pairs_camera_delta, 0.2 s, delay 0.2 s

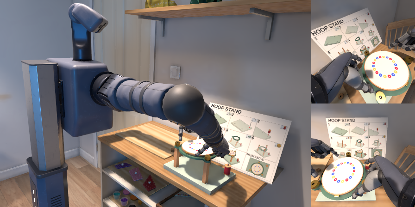R 226 204 989, -27 64 72, 91 -8 41, 71, tips 15 -12 123, 16 105 124, 6 44 74, -10 41 66, -22 39 59. L 168 162 1126, 11 98 -14, -94 6 -34, 64, tips 15 7 124, 15 -101 125, 6 -44 74, -10 -41 66, -21 -39 59. Base. Camera 600, 4 -96 -26

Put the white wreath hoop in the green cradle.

R: position x=+8 y=-23 z=-27 grip=-1 thumb thumb_x=+0 thumb_y=+0 thumb_z=+0 index index_x=+0 index_y=+0 index_z=+0 middle middle_x=+0 middle_y=+0 middle_z=-1 ring ring_x=+0 ring_y=+0 ring_z=+0 little little_x=+0 little_y=+0 little_z=+0 | L: position x=-13 y=-32 z=+5 rotation rx=+0.0 ry=+0.0 rz=+0.1 grip=-1 thumb thumb_x=+0 thumb_y=+0 thumb_z=+0 index index_x=+0 index_y=+0 index_z=+0 middle middle_x=+0 middle_y=+0 middle_z=+0 ring ring_x=+0 ring_y=+0 ring_z=+0 little little_x=+0 little_y=+0 little_z=-1
